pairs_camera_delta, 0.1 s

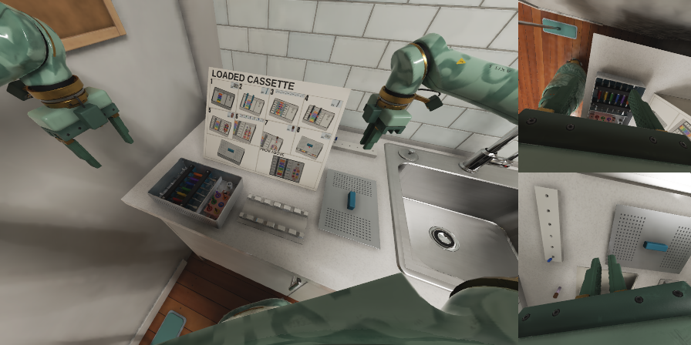R 315 -86 505, 0 65 76, 2 76 -65, 12. L -346 -53 404, -1 64 76, 37 -71 60, 78. Base. Head -13 50. Camera 466, 0 -64 -77

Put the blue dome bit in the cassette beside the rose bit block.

R: position x=+27 y=-29 z=+45 rotation rx=+0.5 ry=+5.8 rz=+6.2 | L: position x=+0 y=+0 z=+0 | base forward=+0 left=+0 turn_left=+0.0 | head pan=+0.1 tilt=+0.0
